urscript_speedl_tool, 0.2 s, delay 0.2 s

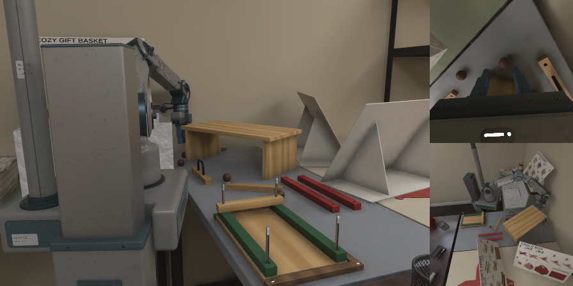R -144 276 1418, 5 98 -18, 32 15 94, 42. Base. Camera 350, 0 20 98, 100 2 0

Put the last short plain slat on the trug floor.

speedl(in_tool([0.000, 0.000, 0.000, 0.00, 0.00, 0.00]), a=5)
rq_move(158)
set_base([0.000, 0.000, 0.00])
